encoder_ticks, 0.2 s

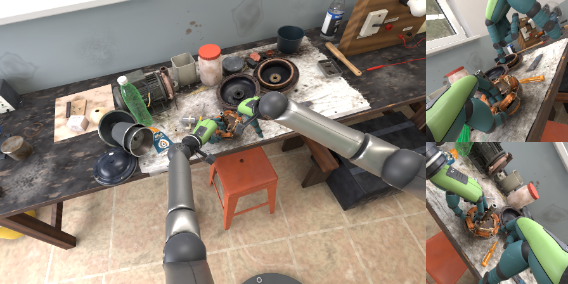R joints 47 10 -52 76 16 -72 25, 653 -25 117, 7 -18 -98, 94 34 0, 70, tips 15 -12 123, 16 101 125, 6 44 74, -10 40 66, -22 39 59. L joints 37 7 -16 43 91 -43 -77, 700 68 35, 27 -51 -81, -65 53 -55, 23, tips 16 -29 124, 23 -65 126, 6 -68 125, -10 -43 56, -22 -42 51. Camera 161 197 779, 56 -10 -82, -25 -97 -5
2587,2157,1453,2913,2229,1228,2331,70,15,-12,123,16,101,125,6,44,74,-10,40,66,-22,39,59,2465,2125,1864,2535,3084,1560,1174,23,16,-29,124,23,-65,126,6,-68,125,-10,-43,56,-22,-42,51

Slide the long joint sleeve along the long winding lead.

2587,2157,1453,2913,2228,1228,2331,70,15,-12,123,16,105,124,6,43,75,-10,40,66,-21,39,60,2464,2125,1866,2535,3086,1561,1171,24,16,-29,124,23,-66,125,6,-68,125,-10,-43,56,-22,-42,51
